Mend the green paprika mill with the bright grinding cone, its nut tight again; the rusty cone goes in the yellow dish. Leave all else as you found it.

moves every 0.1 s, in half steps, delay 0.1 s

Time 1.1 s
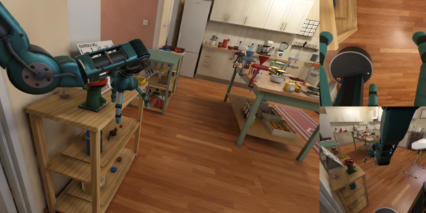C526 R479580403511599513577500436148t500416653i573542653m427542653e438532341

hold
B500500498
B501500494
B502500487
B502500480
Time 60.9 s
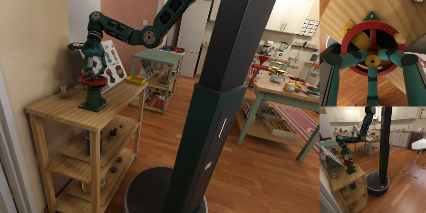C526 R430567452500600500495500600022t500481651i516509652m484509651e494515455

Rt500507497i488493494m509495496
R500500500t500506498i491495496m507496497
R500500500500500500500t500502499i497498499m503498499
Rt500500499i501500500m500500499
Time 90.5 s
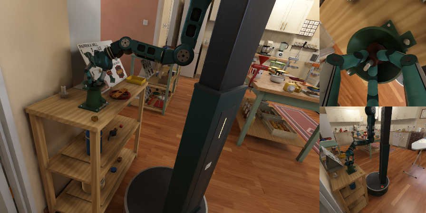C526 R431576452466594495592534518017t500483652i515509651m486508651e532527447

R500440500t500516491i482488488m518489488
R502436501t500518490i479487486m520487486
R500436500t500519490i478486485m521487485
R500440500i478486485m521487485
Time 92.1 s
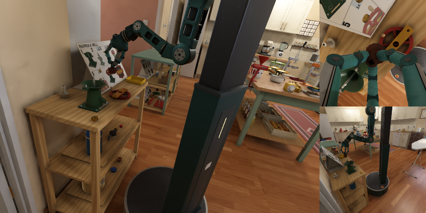C526 R445561493471595512594531484016t500483651i515509651m487508651e532527449

R532522599503524499500i479486485m521486486
R532522599501526498500i479486485m521486486
R532522599500526500500i479486485m521486486
R533524600499526502500i479486485m521486486
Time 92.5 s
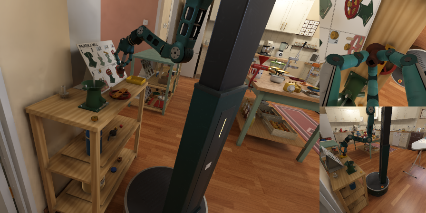C526 R452566515475595518590530467016t500483651i515509651m487508651e529526453

R534524598497524501500i479486486m521486486
R533522600497524501500i479486486m521486486
R533522600497526501500i479486485m521486486
R533522600497526501500i479485485m521486485
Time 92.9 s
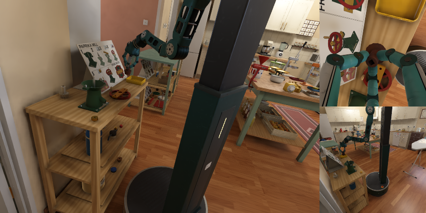C526 R459572537477595519582529450016t500483651i515509651m487508651e525525463

R532522599497524501500i479485485m521486485
R531522596497524501500i479485486m521486486
R529522585497522501500i479485486m521486486
R519528555499514502500i479485485m521486485
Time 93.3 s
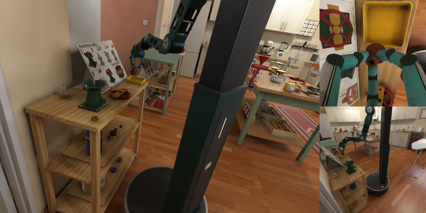C526 R467578561481596520569528434016t500483651i515509651m487508651e520518480

R510532525500506500500i479485485m521486486
R503522507i479485485m521486486
Ri479485485m521486486
Ri479485485m521486485
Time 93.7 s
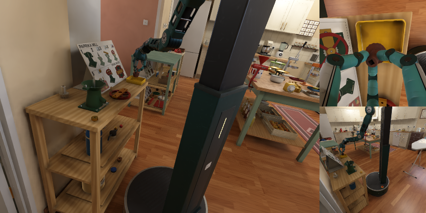C526 R469584567482596520566527430016t500483651i515509651m487508651e519516484

R499498497i479485485m521486485
Ri479485485m521486485
Ri479485485m521486485
Ri479485485m521486485
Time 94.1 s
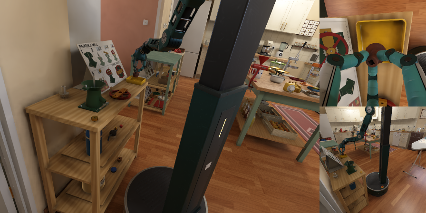C526 R469584566482596521566527430016t500483651i515509651m487508651e518516484

R498500499i479485485m521486485
Ri479485485m521486485
Ri479485485m520486485
Ri479485485m520486485
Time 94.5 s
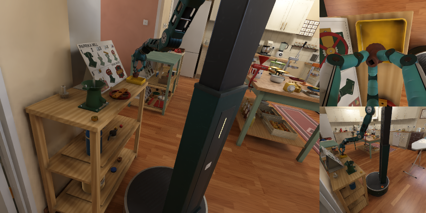C526 R469584566482596520566527430016t500483651i515509651m487508651e518516484

Ri479485485m520486486
R503508502i479485485m520486486
R505526508i479485485m520486486
R505538510i479485485m520486486
R506536513i479485485m520486486
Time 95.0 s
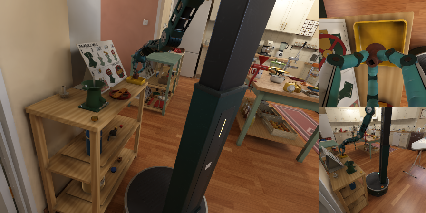C526 R470588567482596520566527430016t500483651i515509651m487508651e518515486

R505528508i479485485m520486486
R502518504502502501500i479485485m520486486
R503512499i479485485m520486486
R500502500500500500500i479484485m520486486
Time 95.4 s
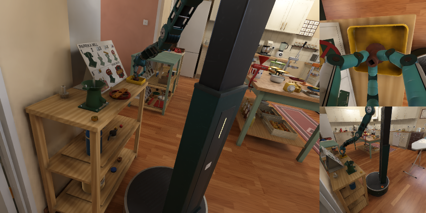C526 R470594569481596521566528430016t500483651i515509651m487508651e516511492

Ri479484485m520486486
Ri479484485m520486486
Ri479484485m520486486
R500502500t500510496i489492494m511492494
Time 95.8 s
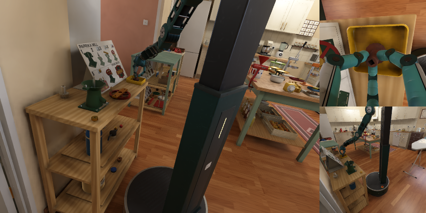C526 R470594569482596521566528430016t500483651i515509651m487508651e516510492

Rt500499500i499500500m501500500
R501500498i501500500m499500500
Rt500499500i501501500m499501500
Rt500499499i501501499m499501499
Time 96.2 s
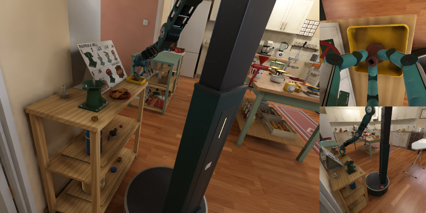C526 R470594569482596521566528430021t500481652i517510652m485509652e516510493

Rt500498499i502501499m498501499
Rt500497500i503502500m497502500
Rt500497500
Rm497502501
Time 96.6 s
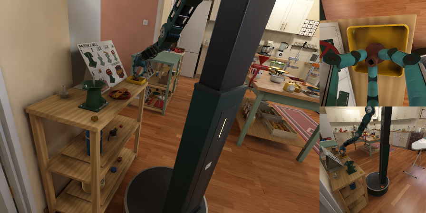C526 R470595569482596521566528430026t500478651i519511651m483510651e516510493

Rt500498501i502501501m497502501
Rt500498501i502501501m497502501
R498486499
R498464499
R498450492500498500500t500498500i502501500m498501500
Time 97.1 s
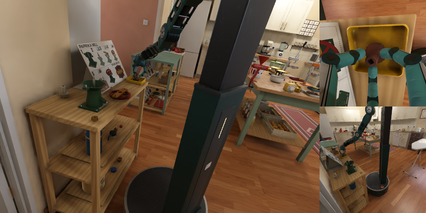C526 R470592569482596521566528430032t500475652i521512652m479512652e517512490

R493446477500494500500
R483452453503490499500
R471462427503484499500
R464470408503478499500
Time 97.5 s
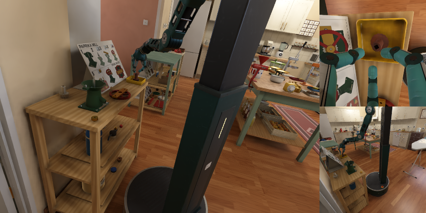C526 R468583564481596521569528433036t500474652i522513652m478513652e519517482

R461470401503476499500
R461470401503476499500
R461470401503476499500
R460470403503478499500
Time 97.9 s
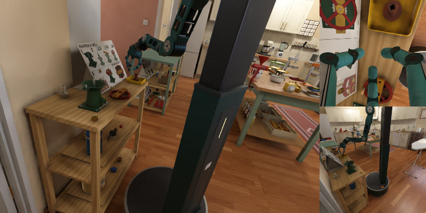C526 R460576543478596520579529446036t500474652i523513652m477513652e523523467

R460470403503478499500
R458470402502476501500
R453474403502476501500
R445478408503476499500
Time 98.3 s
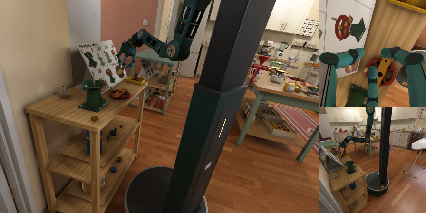C526 R452569522476595519587530461036t500474652i523513652m477513652e526526456

R439482411503474499500
R430486417502474501500
R422492421501476503500
R418498428499476502500
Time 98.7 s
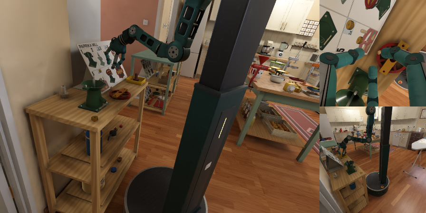C526 R436565500472595516593531481036t500474652i523513652m477513652e523526453

R415500433500476500500
R411502436502476501500
R411504436501478503500
R411504436499478502500
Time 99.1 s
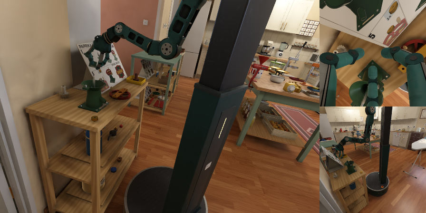C526 R420565487470594513595531496036t500474652i523513652m477513652e515524455

R410502437499476502500
R411502438501476503500
R411502438501478503500
R423502446501480503500
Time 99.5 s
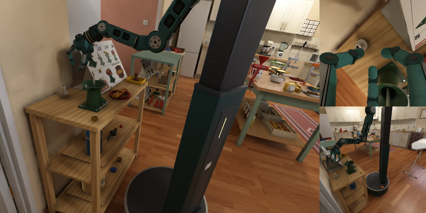C526 R400566473468594508594531512036t500474652i523513652m477513652e500518455

R443502459501484503500
R466502476500490500500
R487498491
R498498499
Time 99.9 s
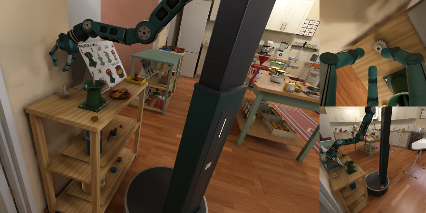C526 R387567464467594504592531524036t500474652i523513652m477513652e487511454

hold
hold
hold
hold
R500510500e503512499
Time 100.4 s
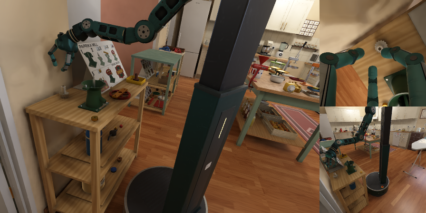C526 R387566464466594504592532523036t500474652i523513652m477513652e487511455

R500526500e503528499
R500542500e500540500
R500550500e500544500
R500554500e500544500
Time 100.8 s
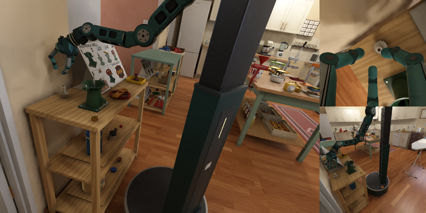C526 R387573464466594504592532523036t500474652i523513652m477513652e487518454

R500548500e500542500
R500540500e500542500
R500528500e503544499
hold
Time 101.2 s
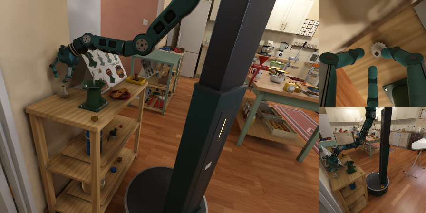C526 R387582464466594504592532523036t500474652i523513652m477513652e487525454

hold
hold
hold
hold
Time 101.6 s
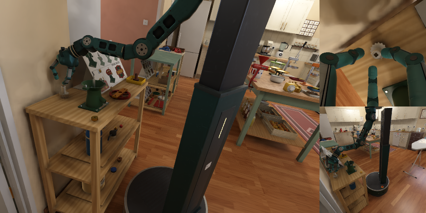C526 R387584464466594504592532523036t500474652i523513652m477513652e487529454

R500504500502492501500
R500508500506484502500
R500512500507478500500
R501518498508474498500
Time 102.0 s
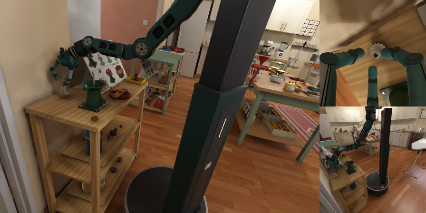C526 R387585464465594504590532531036t500474652i523513652m477513652e487528455

R501530498507480500500
R502538501504490500500
R502538501
R500534500
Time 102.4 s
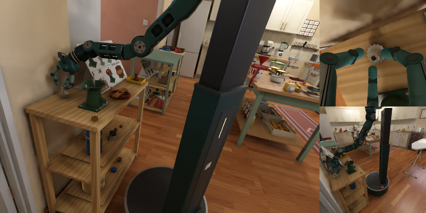C526 R387592464465594504585529543036t500474652i523513652m477513652e485527456

R500522500
hold
hold
hold
Rt500505500i496498500m505497500
